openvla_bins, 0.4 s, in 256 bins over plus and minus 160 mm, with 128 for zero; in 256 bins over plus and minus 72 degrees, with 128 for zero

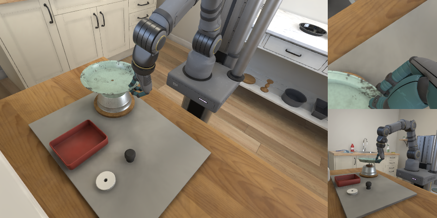R -105 -71 604, -69 12 72, 48 81 32, 0, tips 13 31 104, 17 40 105, 3 42 104. Base. Camera 555, 12 -67 -73

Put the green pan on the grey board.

128 127 127 128 128 128 0 128 128 128 128 128 128 128 128 128 128 128 128
